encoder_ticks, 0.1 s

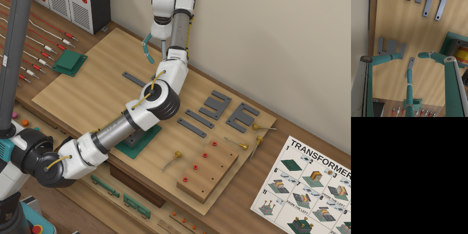R joints 148 29 -110 61 -64 106 44, 709 -175 950, -4 -4 -100, -97 25 3, 51, tips 0 -32 199, 28 16 199, -27 16 199. Torso joints 83. Base. Camera -334 -905 2343, 51 31 -80, 59 -80 6
3737,2379,801,2746,1316,3254,2551,51,0,-32,199,28,16,199,-27,16,199,83,0,0,2048

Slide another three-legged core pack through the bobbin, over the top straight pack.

3692,2292,795,2596,1318,3226,2614,56,0,-34,199,30,18,199,-29,18,199,83,0,0,2048
